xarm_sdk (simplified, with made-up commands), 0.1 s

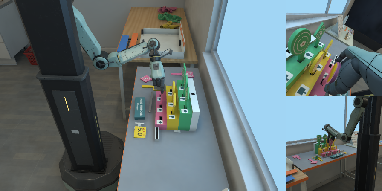R 0 -544 201, 2 -16 -99, -100 -1 -2, 49, tips 19 9 149, 19 100 149, 8 54 76, -13 52 67. Base. Camera -1079 -495 994, 78 5 -63, 6 -100 -1
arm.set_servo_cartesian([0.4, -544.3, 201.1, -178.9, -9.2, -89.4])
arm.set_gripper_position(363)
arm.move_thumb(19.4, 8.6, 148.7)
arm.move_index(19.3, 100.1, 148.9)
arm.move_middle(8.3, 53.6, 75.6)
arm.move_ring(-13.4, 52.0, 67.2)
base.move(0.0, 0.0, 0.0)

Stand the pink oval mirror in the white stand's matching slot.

arm.set_servo_cartesian([-0.7, -544.0, 196.7, -178.9, -9.5, -89.7])
arm.set_gripper_position(253)
arm.move_thumb(20.3, 22.3, 148.5)
arm.move_index(20.4, 87.8, 147.9)
arm.move_middle(8.3, 53.6, 76.4)
arm.move_ring(-13.4, 52.1, 67.2)
base.move(0.1, 0.0, 0.0)
